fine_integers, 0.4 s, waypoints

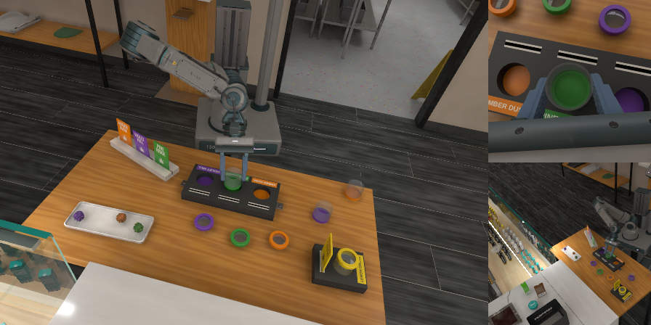R 494 2 73, 59 2 -81, 2 -100 -1, 51. Camera 1151 -70 748, -72 11 -68, 5 99 10
49426,154,7304,-29710,-241,-9756,5103

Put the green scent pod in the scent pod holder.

49166,359,6431,-29706,-232,-9760,4800
